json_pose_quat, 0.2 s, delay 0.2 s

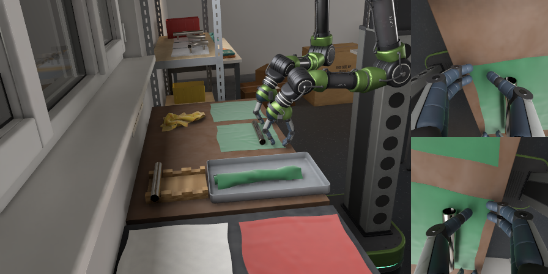R 363 1 821, 0 0 -100, -97 -23 0, 25, tips 0 -21 146, 12 20 146, -12 20 147. L 370 232 823, 0 0 -100, 96 -30 0, 24, tips 0 22 146, 12 -20 146, -12 -20 146. Base. Camera 677 1422 1370, -3 -92 -39, -100 6 -7
{"right": {"position": [0.363, 0.001, 0.821], "rotation": [0.002, -0.783, 0.622, 0.002], "gripper": 0.025, "thumb": [0.000, -0.021, 0.146], "index": [0.012, 0.020, 0.146], "middle": [-0.012, 0.020, 0.147]}, "left": {"position": [0.370, 0.232, 0.823], "rotation": [0.001, -0.805, -0.594, -0.002], "gripper": 0.024, "thumb": [0.000, 0.022, 0.146], "index": [0.012, -0.020, 0.146], "middle": [-0.012, -0.020, 0.146]}, "base": [0.000, 0.000, 0.000]}

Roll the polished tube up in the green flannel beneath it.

{"right": {"position": [0.363, 0.000, 0.812], "gripper": 0.024, "thumb": [0.000, -0.022, 0.145], "index": [0.012, 0.021, 0.146], "middle": [-0.012, 0.020, 0.146]}, "left": {"position": [0.370, 0.231, 0.813], "gripper": 0.025, "thumb": [0.000, 0.021, 0.145], "index": [0.012, -0.020, 0.147], "middle": [-0.012, -0.020, 0.147]}}
